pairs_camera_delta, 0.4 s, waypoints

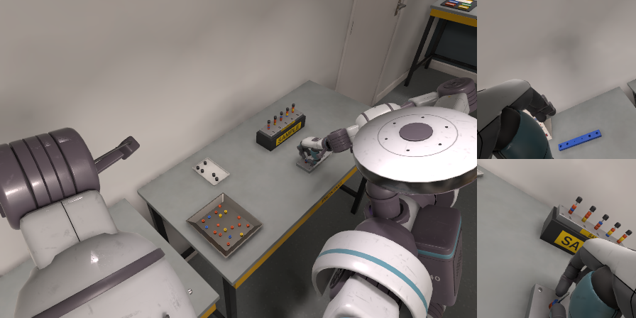R 323 5 1562, -3 66 75, -55 -64 54, 3, tips 24 41 134, 26 76 136, 9 54 91. L -271 119 539, 2 72 70, 83 38 -41, 119, tips 21 14 152, 30 -130 154, 6 -130 154. Base. Camera 1130, -2 -72 -70

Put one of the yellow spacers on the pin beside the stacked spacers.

R: position x=+0 y=-12 z=-12 rotation rx=+0.0 ry=+0.1 rz=+0.4 thumb thumb_x=+0 thumb_y=+0 thumb_z=+0 index index_x=+0 index_y=+0 index_z=-1 middle middle_x=+0 middle_y=+0 middle_z=+0 | L: position x=-1 y=+0 z=+0 rotation rx=-0.1 ry=+0.0 rz=-0.1 | base forward=+0 left=+1 turn_left=+0.0
